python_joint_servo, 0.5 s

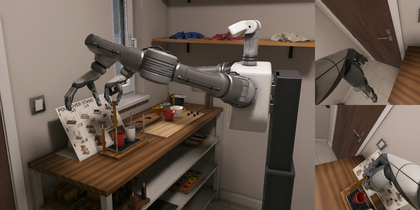R joints 85 18 -60 90 52 -88 66, 681 143 1167, 0 0 -100, 95 30 0, 6, tips 17 39 134, 26 61 135, 6 61 135, -11 46 60. L joints 98 78 -81 86 -107 87 -107, 676 410 1229, 0 0 -100, -71 -71 1, 104, tips 9 10 133, 25 -112 135, 7 -113 135, -11 -113 131. Torso joints 782. Base. Camera -7 1433 1564, 32 -91 -27, -94 -33 -1
right.servo_j([1.492, 0.320, -1.051, 1.576, 0.901, -1.530, 1.156])
right.gripper.move(0.006)
right.move_thumb(0.017, 0.039, 0.134)
right.move_index(0.026, 0.061, 0.135)
right.move_middle(0.006, 0.061, 0.135)
right.move_ring(-0.011, 0.046, 0.060)
left.servo_j([1.707, 1.354, -1.417, 1.498, -1.868, 1.515, -1.870])
left.gripper.move(0.104)
left.move_thumb(0.009, 0.010, 0.133)
left.move_index(0.025, -0.112, 0.135)
left.move_middle(0.007, -0.113, 0.135)
left.move_ring(-0.011, -0.113, 0.131)
torso.move(0.782)
base.move(0.000, 0.000, 0.000)

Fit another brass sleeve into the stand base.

right.servo_j([1.480, 0.316, -1.059, 1.579, 0.888, -1.524, 1.162])
right.gripper.move(0.000)
right.move_thumb(0.017, 0.051, 0.130)
right.move_index(0.024, 0.053, 0.133)
right.move_middle(0.007, 0.056, 0.132)
